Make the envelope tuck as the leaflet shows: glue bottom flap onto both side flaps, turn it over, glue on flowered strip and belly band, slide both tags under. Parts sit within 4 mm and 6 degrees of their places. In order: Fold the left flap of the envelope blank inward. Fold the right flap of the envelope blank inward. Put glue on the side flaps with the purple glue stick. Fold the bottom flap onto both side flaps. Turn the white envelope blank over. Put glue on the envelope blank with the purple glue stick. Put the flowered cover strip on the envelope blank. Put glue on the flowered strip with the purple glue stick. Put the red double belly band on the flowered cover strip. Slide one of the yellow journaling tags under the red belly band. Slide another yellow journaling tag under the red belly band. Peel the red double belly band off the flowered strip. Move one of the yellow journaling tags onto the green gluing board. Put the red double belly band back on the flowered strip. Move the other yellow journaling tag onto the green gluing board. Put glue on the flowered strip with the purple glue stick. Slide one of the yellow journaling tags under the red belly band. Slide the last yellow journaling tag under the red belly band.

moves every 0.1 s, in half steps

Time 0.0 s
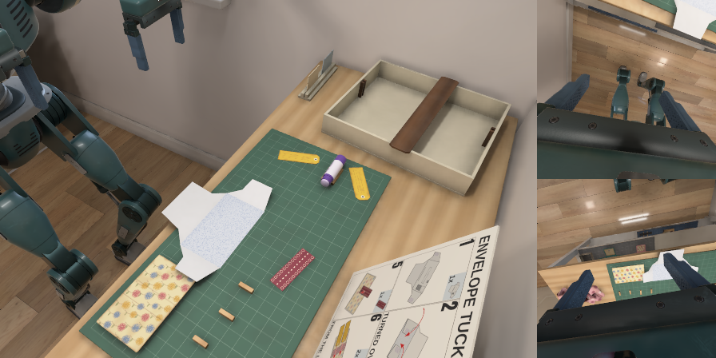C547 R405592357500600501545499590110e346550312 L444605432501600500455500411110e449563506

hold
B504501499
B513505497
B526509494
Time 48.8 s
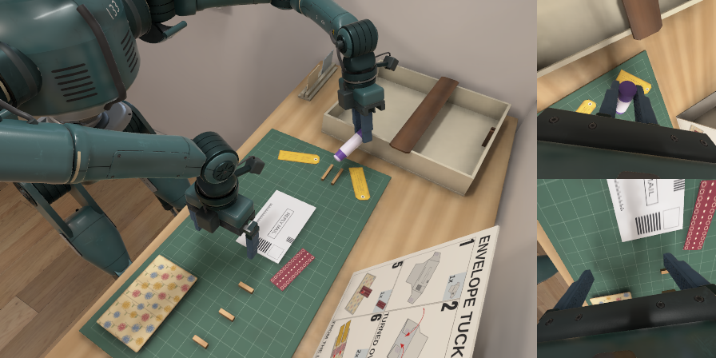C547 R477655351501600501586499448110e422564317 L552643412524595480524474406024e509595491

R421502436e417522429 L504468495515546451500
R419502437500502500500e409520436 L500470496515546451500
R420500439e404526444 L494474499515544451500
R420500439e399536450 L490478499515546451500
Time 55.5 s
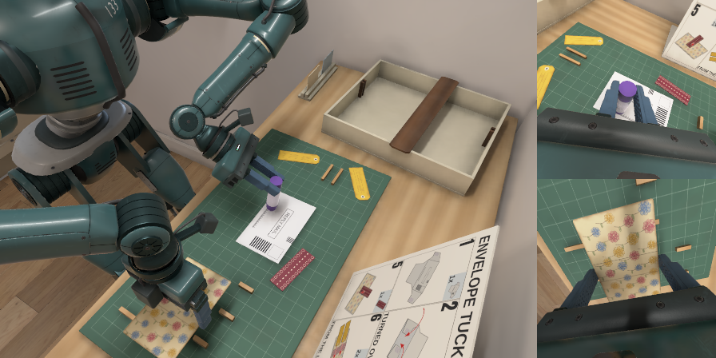C547 R464651318504600499585496448095e392575298 L504646376579557478473501404024e506584440

L472502454498514501500
L471502452499514503500
L472502454499514503500
L472502454498516501500
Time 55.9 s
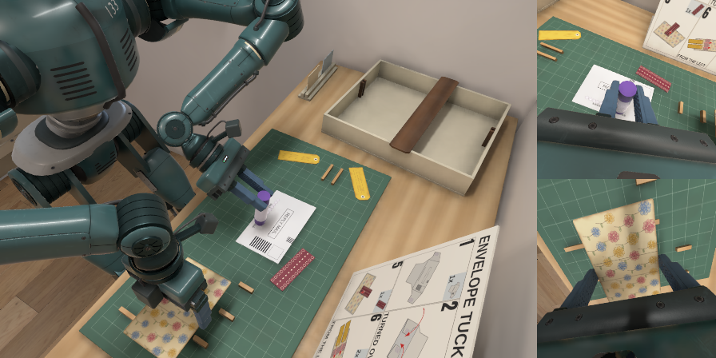C547 R464651318504600499585496448095e392575298 L498646366576558470463500407024e503584433

L472502454500516500500
L474502457500514500500
L483502473
L498500489
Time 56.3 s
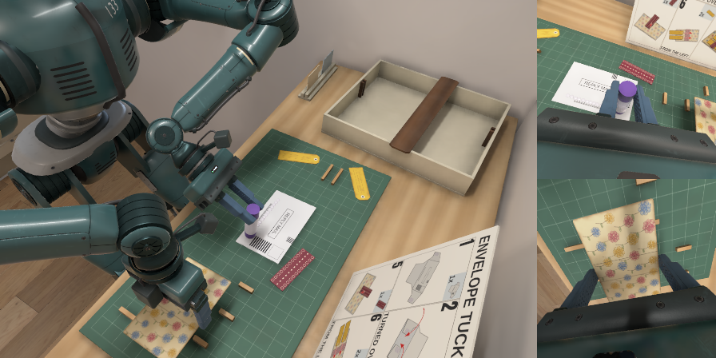C547 R464651318504600499585496448095e392575298 L493646359574557464456500410024e501585428

R500500500 L522492486
L545484475
L550494471
L544510476
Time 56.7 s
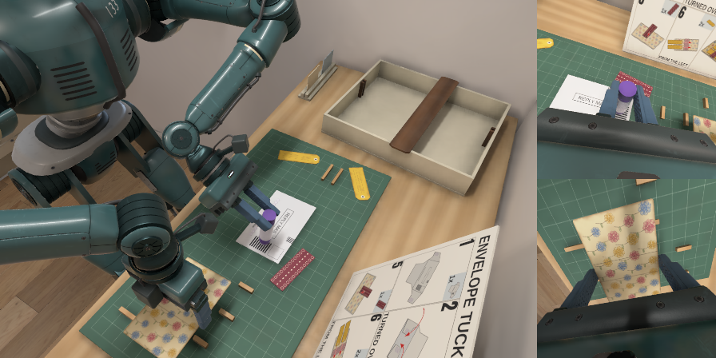C547 R464651318504600499585496448095e392575298 L501645355573558464456500410024e501583430

L527512486
L511504498
L511502519500494500500
L522502536500488500500
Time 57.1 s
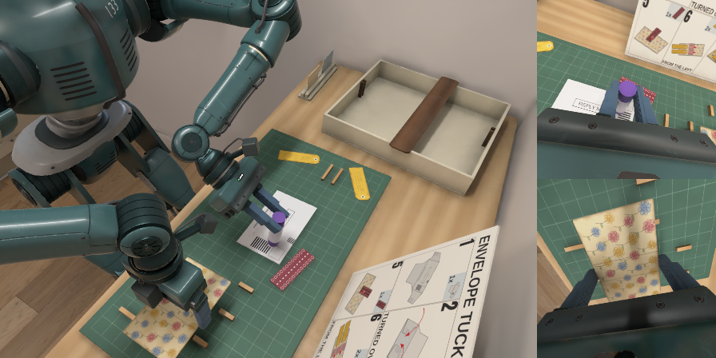C547 R463651318504600499585496448095e392575298 L506646355574557466459499409024e502584431

L527502544500486500500
L528502546502486499500
L525504545503486501500
L525504545503486501500
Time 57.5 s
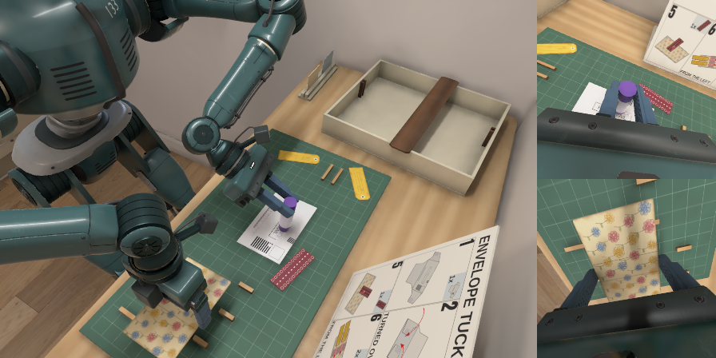C547 R463651318504600499585496448095e392575298 L512646365577558474468499405024e505583437

L529504548502486499500
L528504546502486499500
L527504547503486501500
R504500507 L524504544503488501500
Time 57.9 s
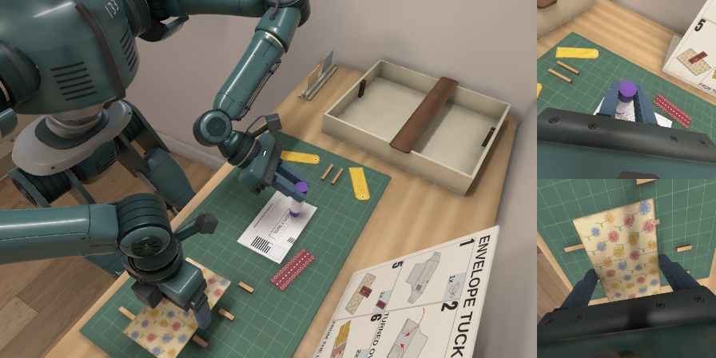C547 R464651318504600499585496448095e392575298 L517646374579558482477500403024e507583443

R519502542 L515502528500492500500
R535506580 L507498512
R544506595 L507472507
R543506598 L510444513501502502500
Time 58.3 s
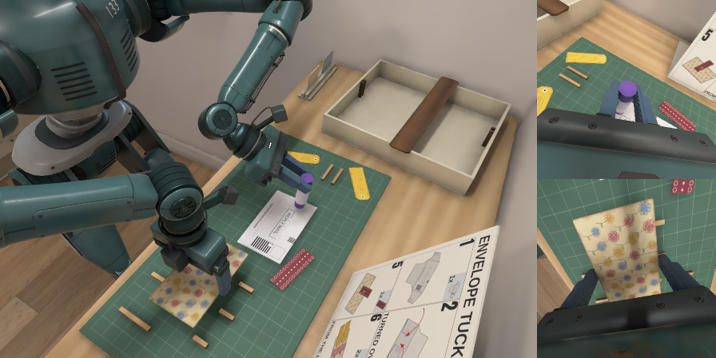C547 R471652335503600499585496448095e403574301 L520642377580558483480500402024e508581446

R543506600 L524444532502506503500
R543506600e576496547 L544466553503510505500
R543506600e576496555 L560484567502514508500
R539504594 L566492577502516511500e505508638
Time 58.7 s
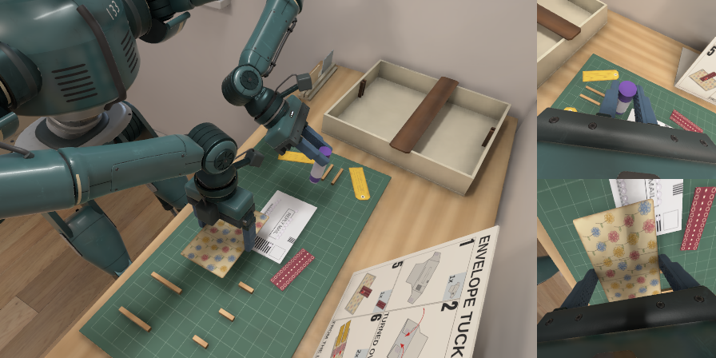C547 R480653357503600499585497448095e421574312 L530635390575562478471501404024e510575465

R523502561502500499500 L569494582502516511500
L570498584504516510500
L569496582504518510500
L565496575502516508500
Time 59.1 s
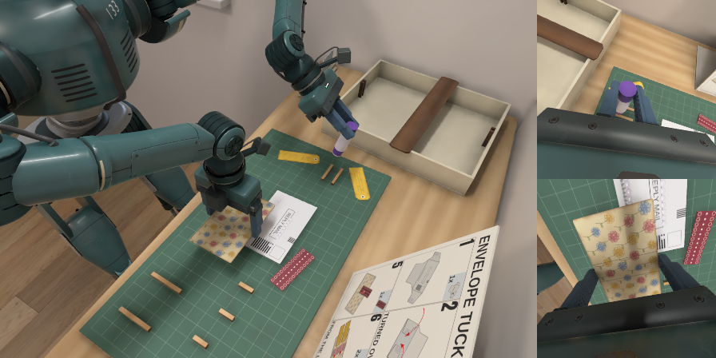C547 R482654362504600499585497448095e426574316 L544634405568567471460500408024e507578494

L541498548500510504500
L514500515
hold
hold
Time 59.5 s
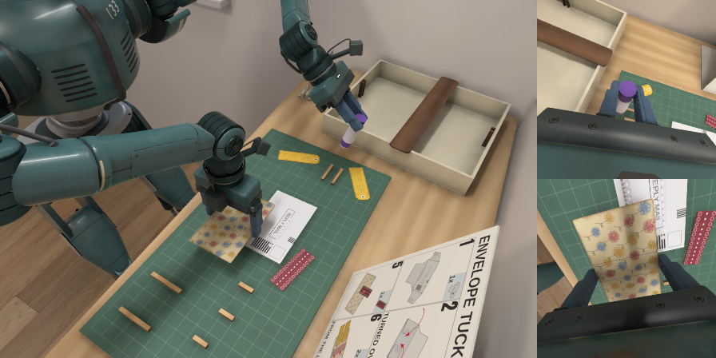C547 R482654362504600499585497448095e426574316 L549634411565569468456500410024e504579502

hold
hold
R538510512
R574518525
R588524533 L501500502
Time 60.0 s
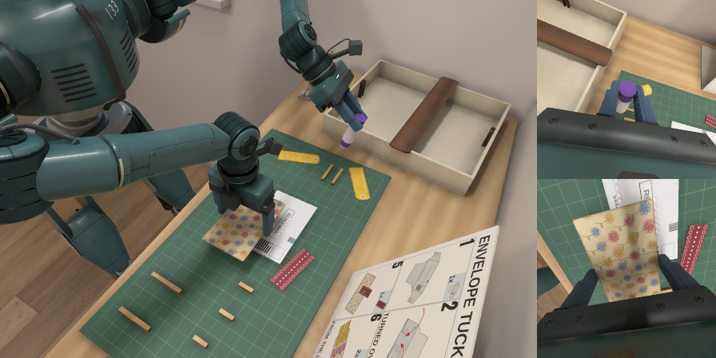C547 R490656364503600500585497448095e431577321 L549634411565569468456500410024e504579501

R583524531
R561528523
R540530515 L500500500
R519520507
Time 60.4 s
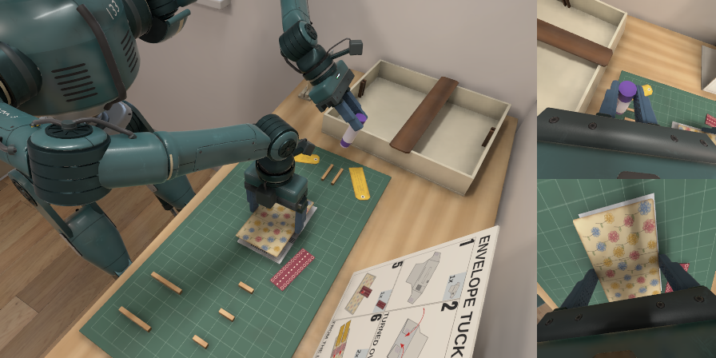C547 R504662370503600500585497448095e441585332 L549634412565569468456500410024e504579502

hold
R500500500500498500500
hold
hold
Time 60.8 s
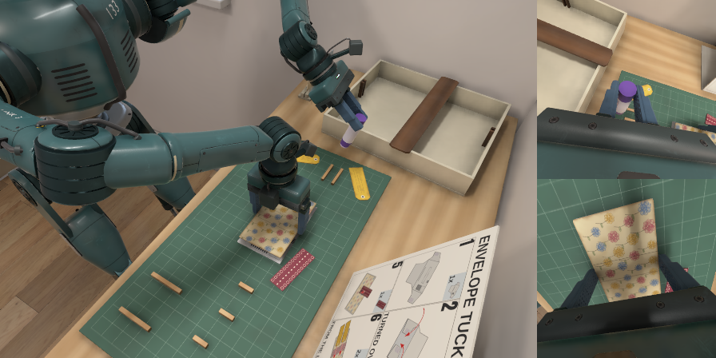C547 R504662370503600500586497449095e441585332 L549634412565569468456500410024e504579502

R499506498
R500512496
R500512496
R501508497500500500510
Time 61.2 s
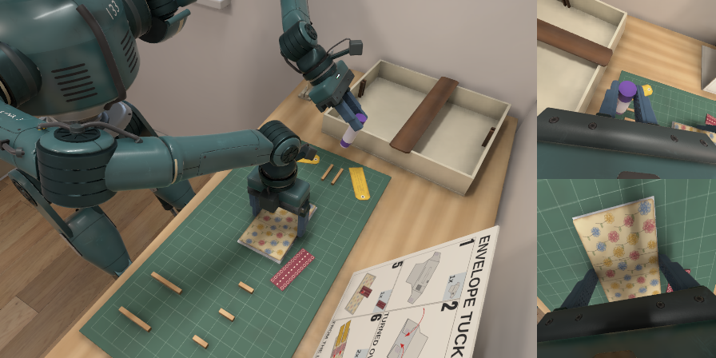C547 R504664370503600500586497449095e441586332 L549634412565569468456500410024e504579502

R501504497500500500506
hold
R500500500
hold
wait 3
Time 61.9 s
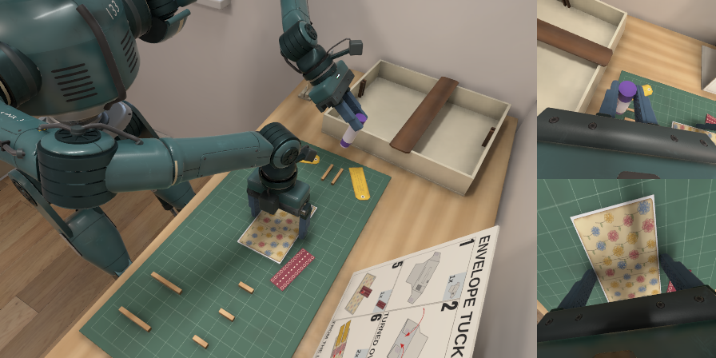C547 R504665369503600500586497449101e441587332 L549634412565569468456500410024e504579502

R500498500500500500460
R501494506500500500460
R505488511500500500460
R506490517500500500460
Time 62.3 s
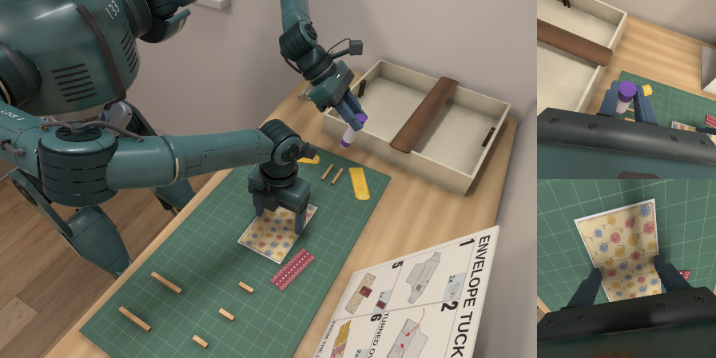C547 R505663370503600500586497449077e441586333 L549634412565569468456500410024e504579502

R509494523
R510498524
R510498524
R510498524
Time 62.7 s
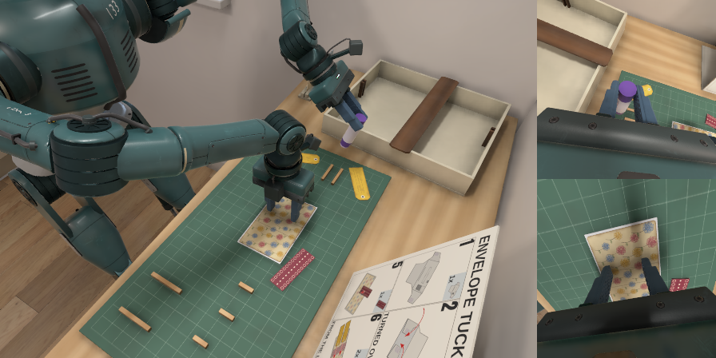C547 R507663375503600500586497449046e444586337 L549634412565569468456500410024e504579502

R510500524
R507506515
R501514506
R499518498
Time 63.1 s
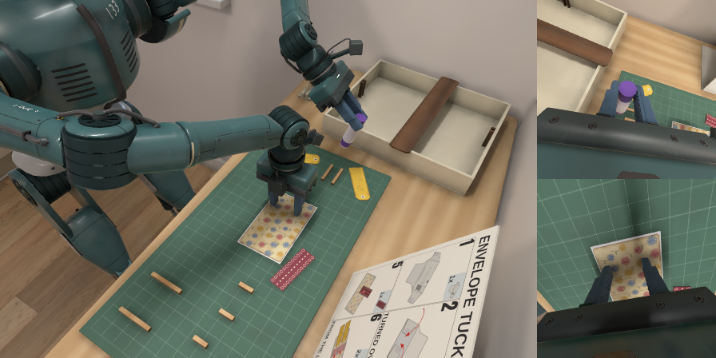C547 R508664379503600500586497449046e445588340 L549634412565569468456500410024e504579502

R499518498
R500512500
hold
hold
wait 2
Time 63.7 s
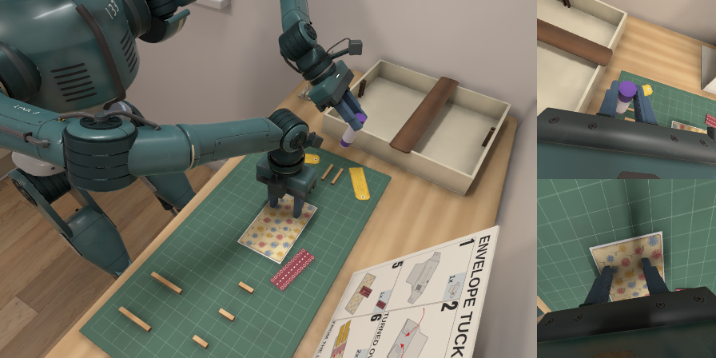C547 R508665379503600500586497449046e445589340 L549634412565569468456500410024e504579502

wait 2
R500508500
R500494500
R496480493
R481480465
R461492437
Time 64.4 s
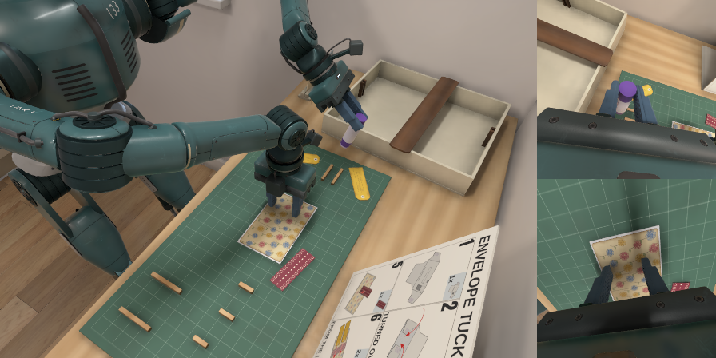C547 R506662376503600500586497449046e443586337 L549634412565569468456500410024e504579502

R453500423
R456500428e458480439
R473508456
R492516486
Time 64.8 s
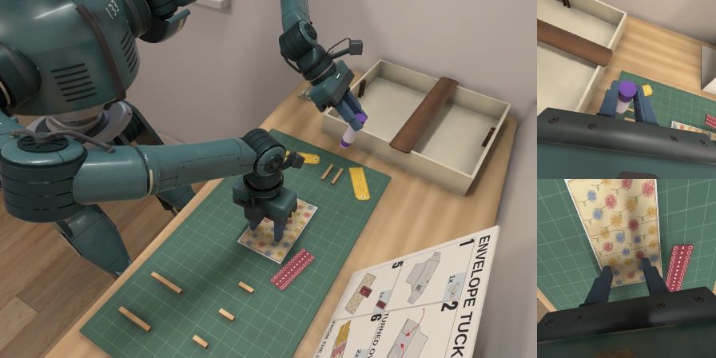C547 R498662362504600500586497449046e435583324 L549634412565569468456500410024e504579502

R499522498498500501500
R500518500
R500512500
hold
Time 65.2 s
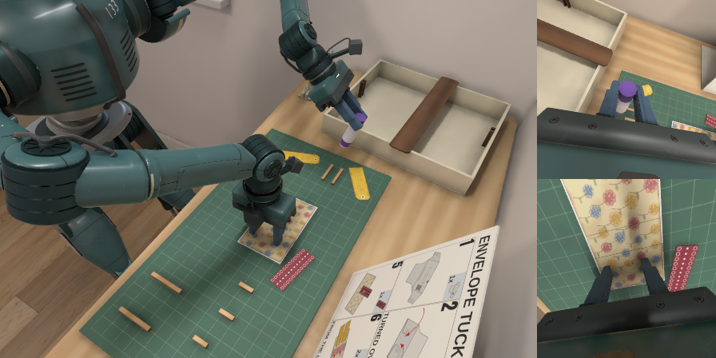C547 R498665362504600499586497449046e436584325 L549634412565569468456500410024e504579502

hold
hold
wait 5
R502488499
R504464495500504500540
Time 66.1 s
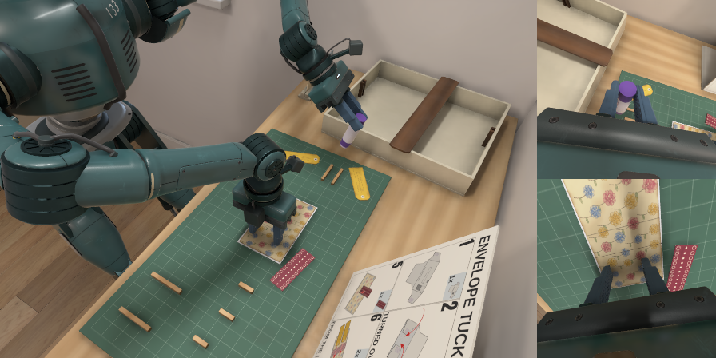C547 R498663361503600500586497448046e436584325 L549634412565569468456500410024e504579502

R506456491500514500540
R506466491500528500540
R512476485502550499540
R516484481502570499540
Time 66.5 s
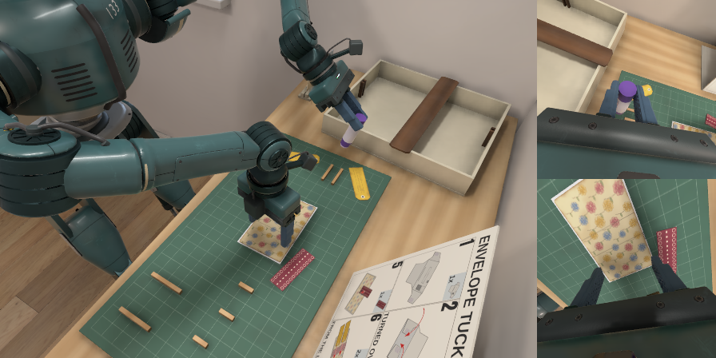C547 R500656359503600499567498426079e435580324 L549634412565569468456500410024e504579502

R516490476502586499535
R516494476503594501500
R518498475503594501500
R518500475501594502500e505494511
